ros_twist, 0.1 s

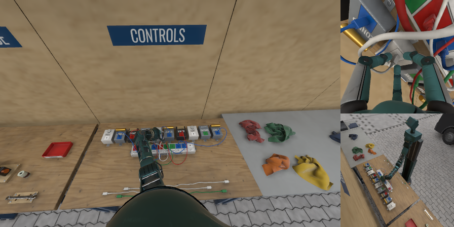R 645 16 85, 47 -11 -87, -19 96 -22, 30, tips 0 -23 153, 21 12 153, -19 11 153. Base. Camera 110 -13 876, 69 -11 -72, -16 -99 0

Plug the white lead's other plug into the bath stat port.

twist: {linear: {x: -0.020, y: 0.004, z: 0.081}, angular: {x: 0.00, y: 0.00, z: 0.00}}
gripper: {position: 0.034}
thumb: {thumb_x: 0.000, thumb_y: 0.000, thumb_z: 0.000}
index: {index_x: 0.000, index_y: 0.000, index_z: 0.000}
middle: {middle_x: 0.000, middle_y: 0.000, middle_z: 0.000}
cmd_vel: {linear: {x: 0.000, y: 0.000}, angular: {z: 0.00}}
